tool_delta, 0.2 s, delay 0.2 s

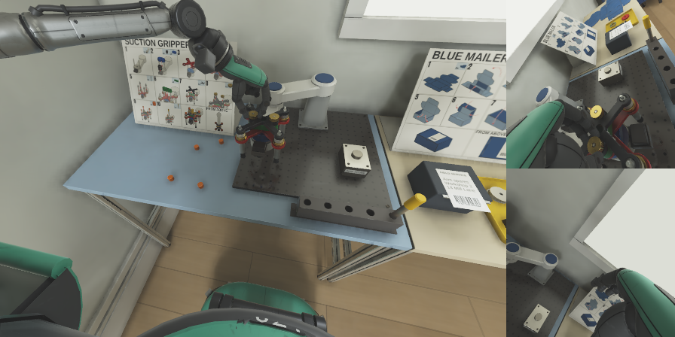R 289 -16 289, 1 100 0, 19 0 98, 96, tips 15 -12 123, 21 106 124, 4 106 125, -13 107 122, -28 104 102. L -10 292 399, 1 100 1, -97 1 -23, 16, tips 16 -32 124, 23 -64 126, 5 -61 125, -10 -43 56, -22 -42 51. Base. Head 11 45. Camera 481, -2 80 60, 100 3 0

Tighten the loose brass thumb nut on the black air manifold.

R500499499 L501500499500500503484t497473489i497519493m501509496r500500500l500500500 B500500500
